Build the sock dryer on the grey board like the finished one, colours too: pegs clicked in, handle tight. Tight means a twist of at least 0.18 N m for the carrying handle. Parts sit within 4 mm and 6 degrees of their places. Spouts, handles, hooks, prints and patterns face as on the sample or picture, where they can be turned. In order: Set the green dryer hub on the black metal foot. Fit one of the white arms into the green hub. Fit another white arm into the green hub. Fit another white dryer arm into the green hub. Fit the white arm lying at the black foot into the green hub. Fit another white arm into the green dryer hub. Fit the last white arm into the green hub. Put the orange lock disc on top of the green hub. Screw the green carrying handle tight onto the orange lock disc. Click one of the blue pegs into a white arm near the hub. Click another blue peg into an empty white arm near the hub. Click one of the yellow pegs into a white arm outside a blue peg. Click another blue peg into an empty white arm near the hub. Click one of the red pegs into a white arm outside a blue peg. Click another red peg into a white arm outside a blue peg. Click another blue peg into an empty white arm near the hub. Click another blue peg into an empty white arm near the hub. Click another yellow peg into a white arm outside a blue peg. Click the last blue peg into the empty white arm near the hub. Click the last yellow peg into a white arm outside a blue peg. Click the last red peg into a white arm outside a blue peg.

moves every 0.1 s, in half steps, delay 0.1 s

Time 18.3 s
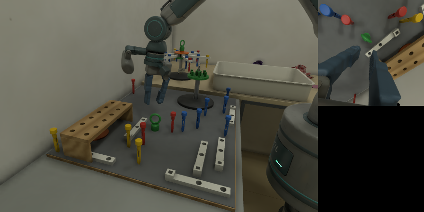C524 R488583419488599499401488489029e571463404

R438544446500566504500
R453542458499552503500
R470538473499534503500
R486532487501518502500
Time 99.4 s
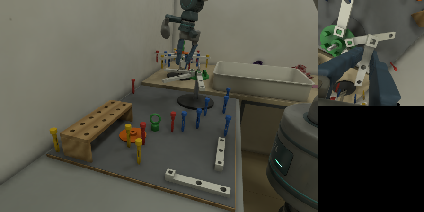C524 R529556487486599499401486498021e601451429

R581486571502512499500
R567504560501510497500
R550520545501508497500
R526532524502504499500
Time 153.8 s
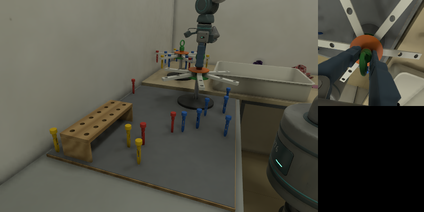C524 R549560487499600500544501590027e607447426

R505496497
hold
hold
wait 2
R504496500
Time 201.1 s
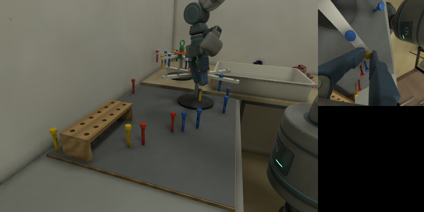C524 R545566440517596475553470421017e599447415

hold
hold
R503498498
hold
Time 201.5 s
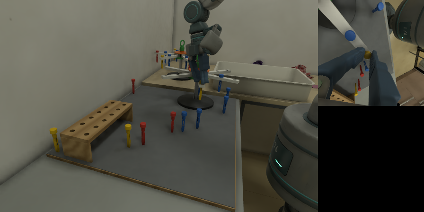C524 R545566440517595475553470421017e599447415

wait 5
R501498497
hold
R502498499500500500511
hold
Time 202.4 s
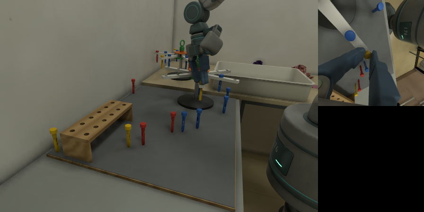C524 R545566440517595475553470421017e599447415

hold
hold
R500500500
hold
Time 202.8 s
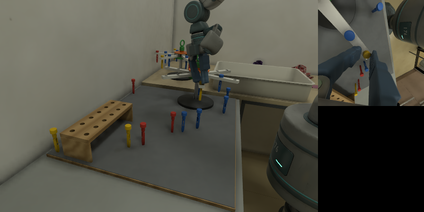C524 R545565439517595475553470421026e599447415

R501488497
R501468495
R493460481501506502500
R477472456501514502500
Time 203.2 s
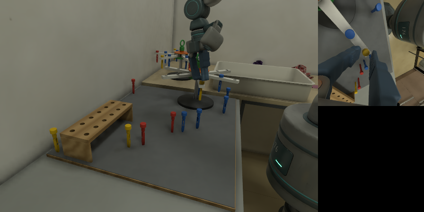C524 R545560438516596475552471420028e602445413

R460498435503522501500
R449524425504528502500
R449538421504530502500
R452544422501530502500
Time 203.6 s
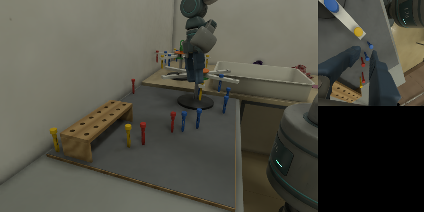C524 R534564423511596476536473410028e598445408

R457546430501526502500
R463542445502522503500
R474536460502516503500
R489532477501510502500
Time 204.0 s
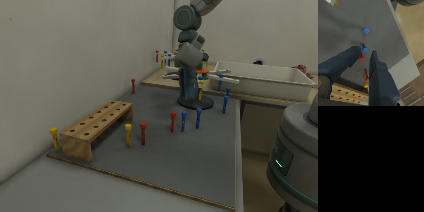C524 R526573411506597476521475405028e591448405

R496522489
hold
R502500499
hold
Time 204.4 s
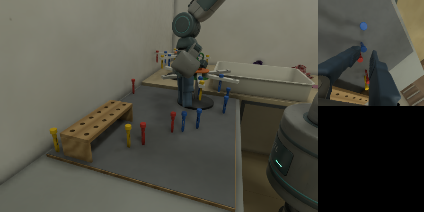C524 R525577409505597476519475405028e589449405

hold
hold
hold
R501498502
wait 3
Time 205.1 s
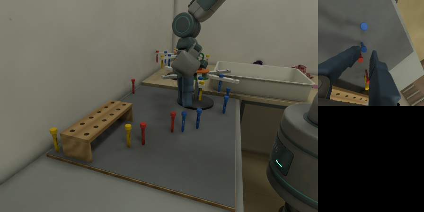C524 R525577409505597476519475405028e589449405

R500508500
R498520501
R498534501
R502540499
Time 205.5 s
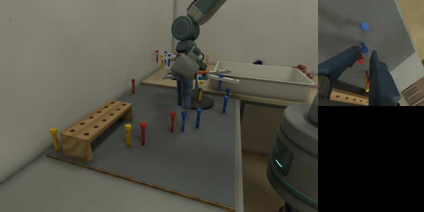C524 R525581410505597476519475405028e586451406

R503532501
R503518501
R501508502
hold
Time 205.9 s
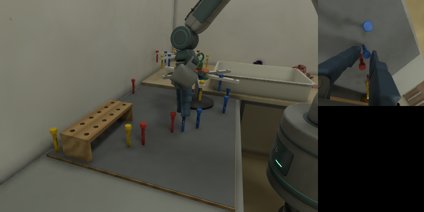C524 R525587410505597476519475405028e583454407

hold
hold
R502496499500502500480
hold
hold
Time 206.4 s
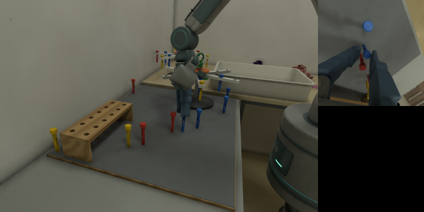C524 R525587410505597476518475405022e583454407

hold
hold
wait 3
R503478505500496500500
R502458515498494501500
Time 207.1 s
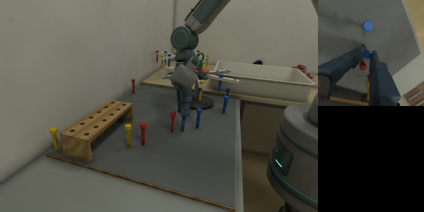C524 R525586410505597476519475405017e584453407

R501446537498488501500
R501444557497480499500
R501440578499474498500
R502436591499470498500
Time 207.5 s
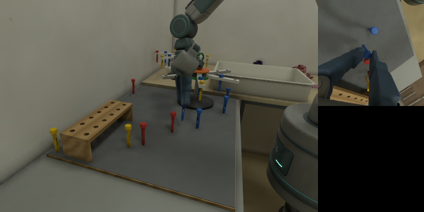C524 R524575420507596475530474408017e588451411

R503436596499468498500
R502436598498466497500
R501436597498466497500
R501436597499466498500
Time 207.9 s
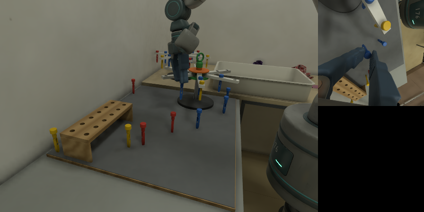C524 R525561441515596476551472419017e589453418

R503436596499468498500
R502438591499468498500
R501450581499472498500
R502462566501478497500
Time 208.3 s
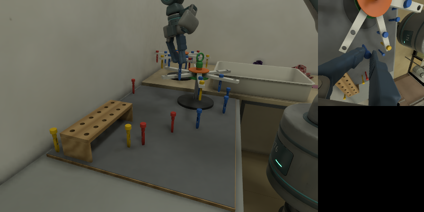C524 R525547462521595478568470433017e586458426

R501484546501484497500
R502502527502488499500
R502506511
hold
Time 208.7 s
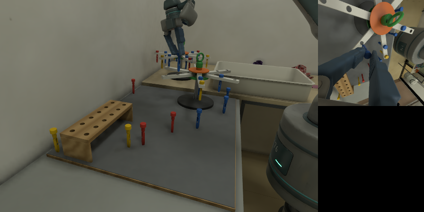C524 R525545471524595481575469441017e584461430

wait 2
R501498497
hold
R500498496
hold
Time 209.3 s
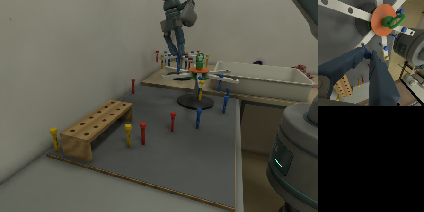C524 R525545472524595481575469441017e584462430

hold
hold
R505500497502500503500
R505502497505498504500
